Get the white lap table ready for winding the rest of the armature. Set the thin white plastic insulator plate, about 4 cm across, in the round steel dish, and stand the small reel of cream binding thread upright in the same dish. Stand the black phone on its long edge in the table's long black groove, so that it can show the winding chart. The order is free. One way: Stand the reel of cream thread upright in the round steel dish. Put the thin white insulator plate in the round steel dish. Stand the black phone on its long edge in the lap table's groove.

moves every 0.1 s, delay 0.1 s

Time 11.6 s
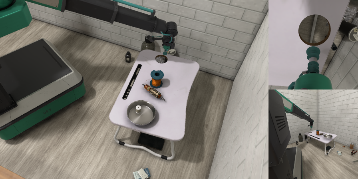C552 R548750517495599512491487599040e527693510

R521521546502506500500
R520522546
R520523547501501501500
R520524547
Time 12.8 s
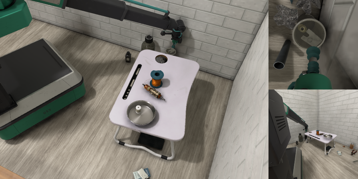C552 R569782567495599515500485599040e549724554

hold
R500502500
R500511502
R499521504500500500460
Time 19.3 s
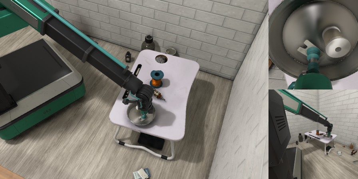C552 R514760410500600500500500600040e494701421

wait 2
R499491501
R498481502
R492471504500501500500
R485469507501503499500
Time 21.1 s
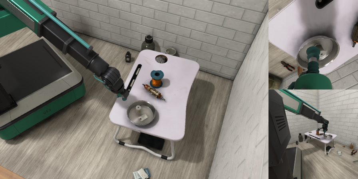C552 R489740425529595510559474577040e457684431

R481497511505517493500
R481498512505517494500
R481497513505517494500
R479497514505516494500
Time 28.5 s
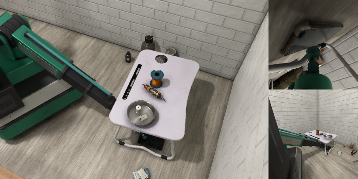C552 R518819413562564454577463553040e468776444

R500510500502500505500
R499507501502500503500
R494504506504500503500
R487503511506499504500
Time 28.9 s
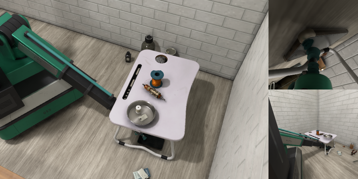C552 R518823413558568456579466551040e470777443

R480502516509498504500
R476501519511497504500
R475501519512497505500
R475502518513497505500
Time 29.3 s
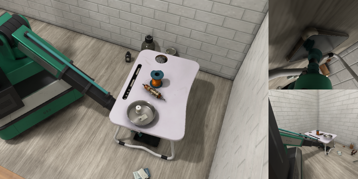C552 R509823420554578468580465549040e462773445

R474502517513497504500
R474501516512497504500
R473501515512497505500
R472502514512497507500
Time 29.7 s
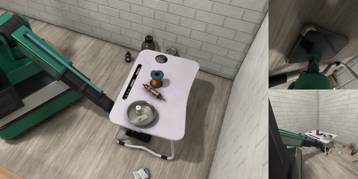C552 R499823427550585484580461546040e456770444

R469502514511498508500
R468502513510498509500
R468502510509498511500
R469502507507499512500
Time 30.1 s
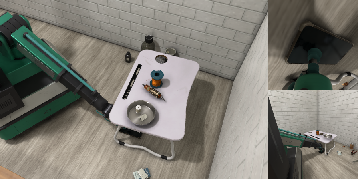C552 R486824432540591500583463542040e448767443

R468502505506499512500
R469502503505499513500
R469502502503499514500
R470502501502499513500
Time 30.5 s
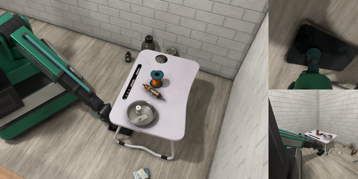C552 R472824435523597509588475541040e443765441

R468501499501499514500
R466501496500499514500
R464501491499499514500
R466500485498500513500
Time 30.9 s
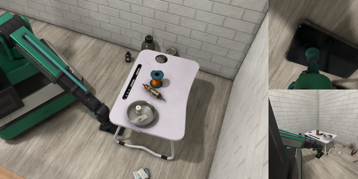C552 R459825434503599511590493542040e439764440

R472500481496500511500
R478499480495499510500
R489492487497498505500
R499486494498498498500
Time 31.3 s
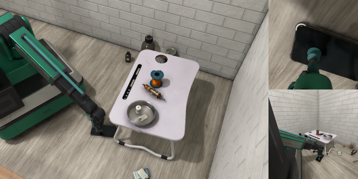C552 R446825427486599506590511543040e435764436

R506485496498497494500
R511487494497495491500
R515490492497495491500
R515493492498496492500
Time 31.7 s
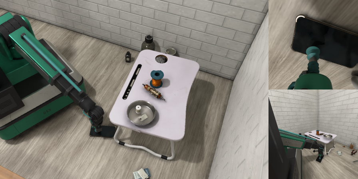C552 R448819424492600502588506547040e434758436

R510496494499498495500
hold
hold
hold
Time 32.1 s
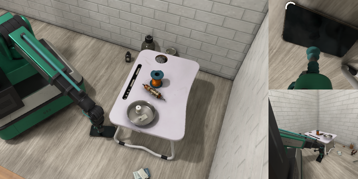C552 R452817422500600500587500550040e434757434

R505509504
R509517507500500500460
R507517506
R503513503
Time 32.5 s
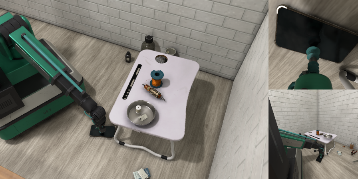C552 R454821424500600500587500550040e436760436

R501510501
R500508500
R500504500
R500504500
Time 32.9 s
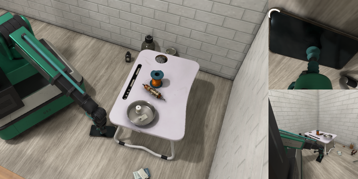C552 R455824424500600500587500550000e437763436

hold
R500504500
hold
R500503500
R500497500
R500490500
R499481501
R497475502
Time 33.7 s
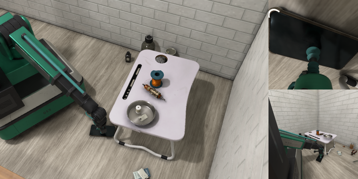C552 R455823424500600500587500550000e437762436

R492467507
R488466510
R491477507
hold
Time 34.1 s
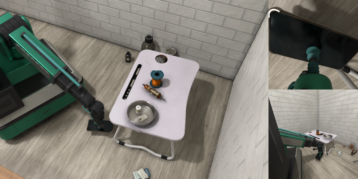C552 R452810427500600500587500550000e433751439

R500499500
hold
hold
R501496500
R500491500e500491500
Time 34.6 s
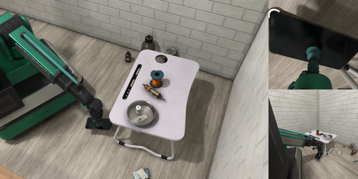C552 R451808427500600500587500550000e432749440

R500489500
hold
hold
hold
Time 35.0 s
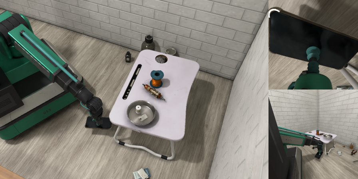C552 R451805427500600500587500550000e432746440

hold
R497482496500499497500
R493465491500498495500
R488456487500498493500
R487454483500497491500
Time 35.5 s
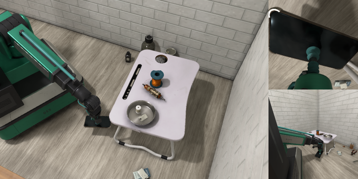C552 R449798425504600500586497551000e429740439

R487451480500496489500
R489451479499495488500
R494452480497493488500
R501454483496491488500
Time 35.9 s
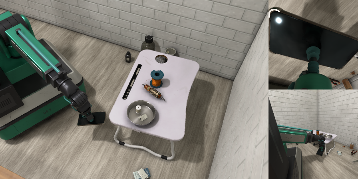C552 R444777417519598501581483556000e417723433

R513460489494489488500
R523468496492488489500
R528474502491487490500
R531477506490487490500
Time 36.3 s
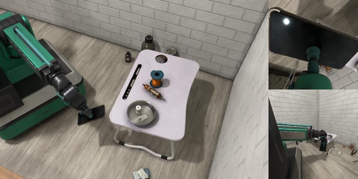C552 R449760412536593497567476570000e414711431

R532479509490488491500
R532480511490488491500
R532480513489488491500
R532481515489488490500
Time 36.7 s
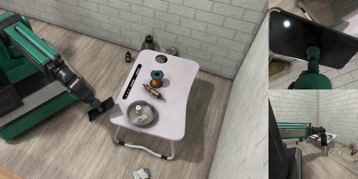C552 R463750416550586492550480584000e420706436

R531482517489488490500
R532483519489489490500
R532484522488489490500
R532486524488489490500
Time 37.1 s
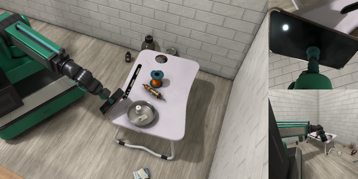C552 R476742423563576488531489594000e425703443

R530490526489490489500
R530493530489491488500
R529496534489491488500
R529498538489491488500
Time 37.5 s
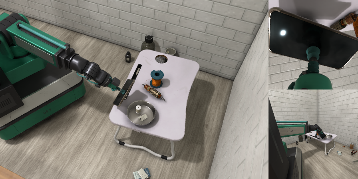C552 R492738437578560486514504599000e433706457

R527500541489493488500
R524501544488494487500
R521501548488494487500
R519501550489495487500
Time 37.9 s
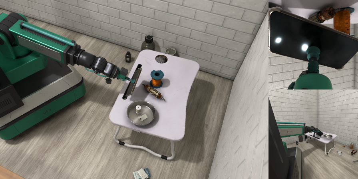C552 R502738453588545486507518598000e436712468

R512502542490498490500
R507503533492499492500
R505501530493499492500
R502504529491502492500
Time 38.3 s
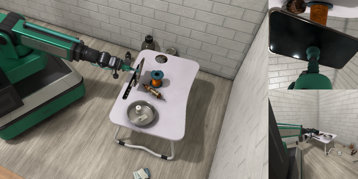C552 R508739471595527484507532595000e438720483

R497508528488505491500
R492511523486507492500
R489510514487506493500
R489511506489506495500
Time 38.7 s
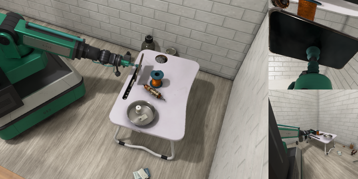C552 R507742482596512475517545587000e437728495

R490514503492505498500
R493512501495503499500
R497506500
hold
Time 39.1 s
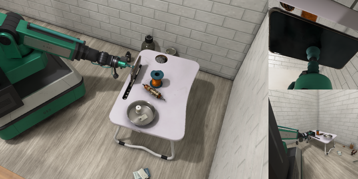C552 R502748484595503468525555579000e434736500

hold
R499505500499500499500
R498510500499500498500
R499512500499500498500
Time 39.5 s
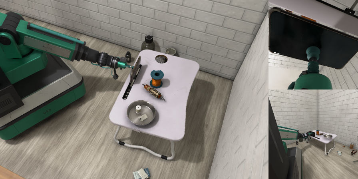C552 R502750484595502468526556579000e434739500

R500511500
R500509500500500499500
R500506500
R500503500
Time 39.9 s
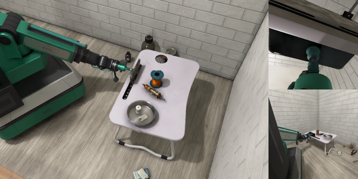C552 R502754484595500468527556579000e434743500

R500501500500500500530
hold
hold
hold
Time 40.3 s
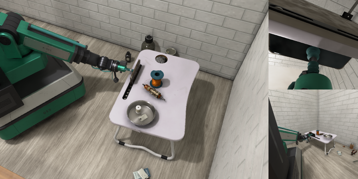C552 R502755484595500468527556579000e434743500

hold
hold
hold
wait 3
R497500508
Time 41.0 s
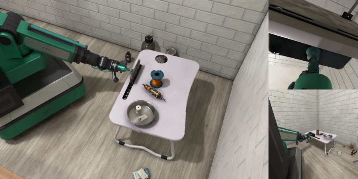C552 R502755484595500468527556579040e434743500

R494500517
R494500526
R496500533
R498500540
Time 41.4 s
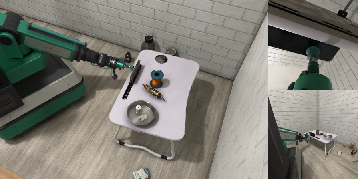C552 R500755493595500468527556579040e432743505

R499500544
R499500543
R499500536
R500500522
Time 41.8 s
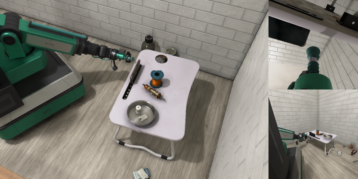C552 R499755511595500467527556579040e432743519

hold
hold
hold
hold
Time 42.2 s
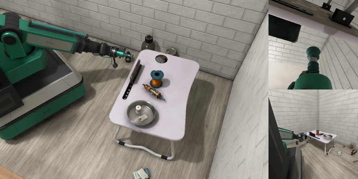C552 R499755514595500468527556579040e432743524

hold
hold
hold
hold
